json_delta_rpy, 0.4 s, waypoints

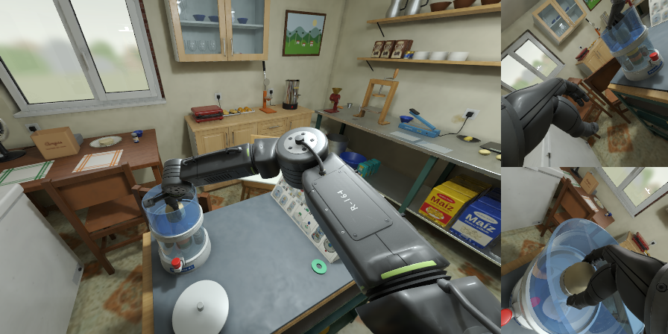R 630 -9 234, -1 -1 -100, 97 23 -1, 61, tips 13 3 105, 20 76 105, 5 76 105, -8 33 51, -18 33 46. L 460 348 261, 28 -12 -95, -87 39 -31, 40, tips 12 -13 104, 20 -66 105, 5 -65 105, -9 -33 56, -18 -32 50. Base. Head -26 32. Camera 134 -38 668, 76 -37 -53, -44 -90 0

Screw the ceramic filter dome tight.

{"right": {"position": {"x": 2.2, "y": 0.1, "z": 1.8}, "rotation": {"roll": 0.3, "pitch": -0.3, "yaw": 55.3}, "thumb": {"thumb_x": -0.9, "thumb_y": 0.5, "thumb_z": 0.0}, "index": {"index_x": 0.0, "index_y": -0.1, "index_z": 0.0}, "middle": {"middle_x": 0.0, "middle_y": -0.1, "middle_z": -0.1}, "ring": {"ring_x": 0.0, "ring_y": 0.2, "ring_z": 3.5}, "little": {"little_x": -0.3, "little_y": -0.3, "little_z": 1.6}}, "left": {"position": {"x": 0.3, "y": 0.9, "z": -0.5}, "thumb": {"thumb_x": 0.1, "thumb_y": 0.0, "thumb_z": 0.0}, "index": {"index_x": 0.0, "index_y": -0.1, "index_z": 0.1}, "middle": {"middle_x": 0.0, "middle_y": -0.4, "middle_z": -0.1}, "ring": {"ring_x": -0.1, "ring_y": 0.0, "ring_z": -0.1}, "little": {"little_x": 0.3, "little_y": 0.0, "little_z": 0.1}}, "base": {"forward": 0.0, "left": -0.1, "turn_left": 0.0}, "head": {"pan": 0.1, "tilt": 0.0}}
